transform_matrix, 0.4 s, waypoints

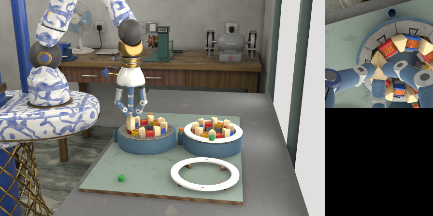R 359 -187 134, -3 2 -100, 84 55 -1, 11, tips 0 -14 146, 12 7 147, -11 6 146. Base. Camera 421 -1359 528, 3 95 -31, 100 -4 -1
matrix: -0.548 0.836 -0.029 0.359 0.836 0.549 0.019 -0.187 0.031 -0.014 -0.999 0.134; gripper: 0.011; thumb: 0.000 -0.014 0.146; index: 0.012 0.007 0.147; middle: -0.011 0.006 0.146
base: 0.000 0.000 0.000

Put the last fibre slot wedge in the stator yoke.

matrix: -0.549 0.835 -0.028 0.359 0.835 0.549 0.018 -0.187 0.031 -0.014 -0.999 0.123; gripper: 0.000; thumb: 0.000 -0.008 0.143; index: 0.003 0.001 0.142; middle: -0.003 0.002 0.142
